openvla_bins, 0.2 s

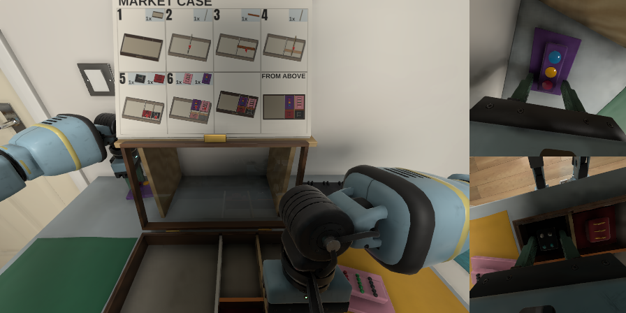R 101 281 280, 0 96 27, -100 1 -2, 45. L -325 94 583, 2 85 53, 18 52 -83, 55. Base. Head 0 32. Camera 420, 0 -85 -53

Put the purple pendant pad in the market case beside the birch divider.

128 128 128 128 128 128 104 128 130 130 128 128 128 127 128 128 128 128 128
